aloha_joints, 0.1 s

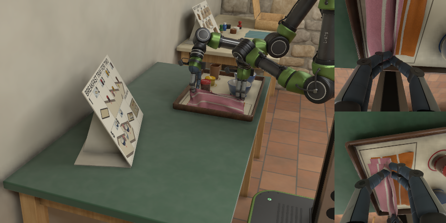R joints -19 21 79 37 -85 112, 568 14 73, -1 0 -100, -4 -100 0, 0, tips 0 -8 146, 12 5 147, -12 5 147. L joints -26 -12 118 36 -89 119, 349 23 74, 0 1 -100, -3 -100 -1, 0, tips 0 6 146, 12 -5 146, -12 -5 147. Torso joints 670. Base. Camera 177 1628 696, 28 -87 -41, -95 -32 4
[-0.446, -0.204, 2.064, 0.622, -1.548, 2.069, 0.00, 0.000, 0.006, 0.146, 0.012, -0.005, 0.146, -0.012, -0.005, 0.147, -0.325, 0.362, 1.384, 0.652, -1.482, 1.962, 0.00, 0.000, -0.008, 0.146, 0.012, 0.005, 0.147, -0.012, 0.005, 0.147, 0.670, 0.000, 0.000, 0.000]

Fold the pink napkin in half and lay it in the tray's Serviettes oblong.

[-0.525, -0.182, 1.959, 0.604, -1.433, 2.084, 0.00, 0.000, -0.006, 0.140, 0.012, 0.004, 0.142, -0.012, 0.004, 0.142, -0.275, 0.335, 1.343, 0.666, -1.457, 1.881, 0.00, 0.000, 0.005, 0.139, 0.012, -0.005, 0.142, -0.012, -0.006, 0.142, 0.670, 0.000, 0.000, 0.000]
